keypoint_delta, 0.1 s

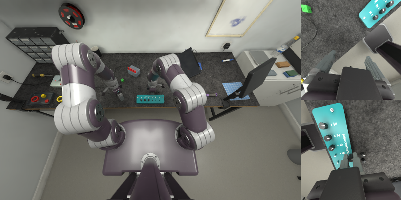R 17 781 451, 0 100 2, -2 -2 100, 16. L -241 676 374, 0 100 1, 60 1 -80, 94. Base. Head 0 64. Camera 859, 0 90 44, 100 0 0

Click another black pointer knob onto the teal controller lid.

R500501457500500514500501482 L500500500500500500500500500 B500500500
